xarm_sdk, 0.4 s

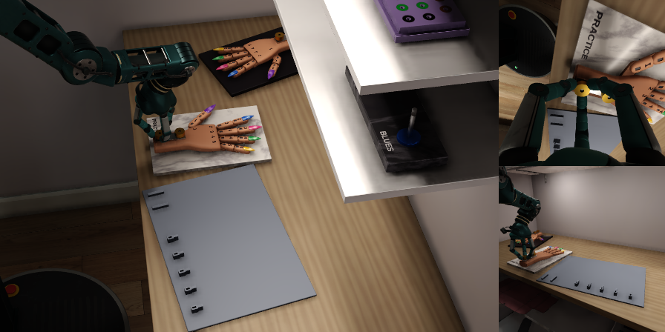R 414 178 65, 0 -1 -100, 98 -19 0, 20, tips 0 -18 152, 15 9 152, -16 9 152. Base. Camera 400 -1238 1389, 12 69 -72, 99 -17 0
arm.set_servo_cartesian([414.1, 177.6, 64.6, 179.8, 0.6, 79.1])
arm.set_gripper_position(113)
arm.move_thumb(0.0, -18.1, 152.0)
arm.move_index(15.4, 8.9, 152.0)
arm.move_middle(-16.0, 9.2, 151.9)
base.move(0.0, 0.0, 0.0)

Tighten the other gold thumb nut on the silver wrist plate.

arm.set_servo_cartesian([415.0, 176.9, 65.4, 179.8, -0.2, 30.0])
arm.set_gripper_position(30)
arm.move_thumb(0.0, -8.5, 147.5)
arm.move_index(1.6, 1.0, 144.4)
arm.move_middle(-2.1, 2.8, 145.0)
base.move(-0.1, 0.0, 0.0)
